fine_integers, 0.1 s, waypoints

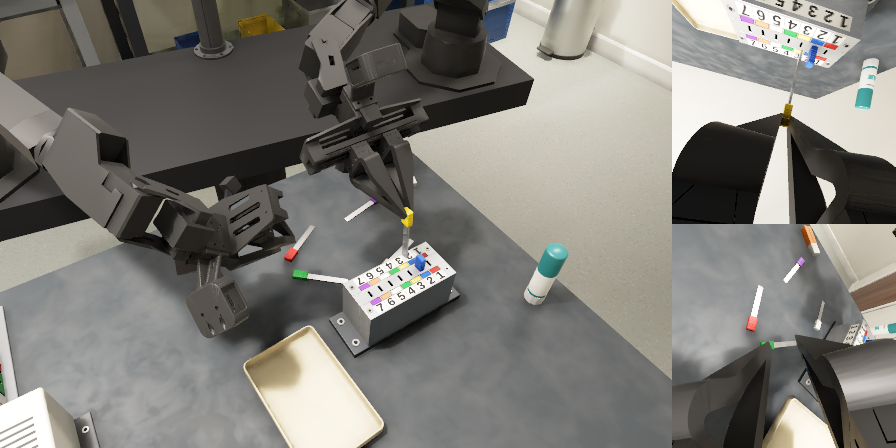R 493 -47 77, -16 67 -72, 29 73 62, 24. L 560 79 160, 89 14 -44, -16 99 0, 6. Camera 878 -126 534, -63 25 -74, 37 93 -1
49253,-4732,7748,-3202,-26774,-10193,2386,55972,7859,15998,-1667,20193,974,587

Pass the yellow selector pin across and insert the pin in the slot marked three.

49571,-5398,6953,-1644,-27715,-9860,2386,57295,8177,15129,-1656,20213,1072,0
